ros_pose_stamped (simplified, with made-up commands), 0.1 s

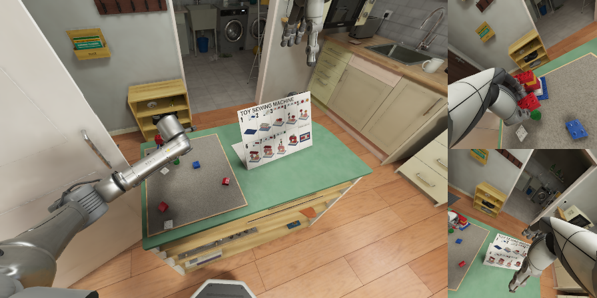R 585 -144 590, 0 0 -100, 99 16 0, 104, tips 9 -10 133, 25 112 135, 6 113 135, -11 113 131. L 694 259 123, -1 0 -100, -83 -55 1, 25, tips 15 -30 134, 25 -71 135, 7 -71 135, -11 -45 62. Base. Camera 136 4 737, 67 3 -74, 4 -100 0
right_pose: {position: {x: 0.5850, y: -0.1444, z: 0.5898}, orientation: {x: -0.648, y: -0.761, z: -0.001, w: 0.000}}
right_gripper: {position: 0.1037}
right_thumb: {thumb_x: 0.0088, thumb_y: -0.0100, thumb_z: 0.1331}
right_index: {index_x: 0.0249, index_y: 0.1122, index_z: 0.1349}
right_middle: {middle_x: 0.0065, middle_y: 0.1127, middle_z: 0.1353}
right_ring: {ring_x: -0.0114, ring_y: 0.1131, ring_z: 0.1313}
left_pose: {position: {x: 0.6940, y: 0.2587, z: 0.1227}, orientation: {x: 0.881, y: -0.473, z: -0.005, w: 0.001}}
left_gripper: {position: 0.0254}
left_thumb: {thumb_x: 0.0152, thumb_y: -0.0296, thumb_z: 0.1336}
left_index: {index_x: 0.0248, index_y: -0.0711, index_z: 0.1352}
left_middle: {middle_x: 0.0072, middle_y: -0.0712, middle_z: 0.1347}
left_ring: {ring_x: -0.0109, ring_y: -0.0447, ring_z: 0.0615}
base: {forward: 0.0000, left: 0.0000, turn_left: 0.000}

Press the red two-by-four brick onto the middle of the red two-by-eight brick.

right_pose: {position: {x: 0.5849, y: -0.1443, z: 0.5898}, orientation: {x: -0.648, y: -0.761, z: -0.001, w: 0.000}}
right_middle: {middle_x: 0.0065, middle_y: 0.1127, middle_z: 0.1354}
left_pose: {position: {x: 0.7392, y: 0.2928, z: 0.1465}, orientation: {x: 0.825, y: -0.565, z: -0.001, w: -0.001}}
left_gripper: {position: 0.0105}
left_thumb: {thumb_x: 0.0183, thumb_y: -0.0642, thumb_z: 0.1203}
left_index: {index_x: 0.0226, index_y: -0.0519, index_z: 0.1289}
left_middle: {middle_x: 0.0056, middle_y: -0.0541, middle_z: 0.1276}
left_ring: {ring_x: -0.0109, ring_y: -0.0455, ring_z: 0.0605}
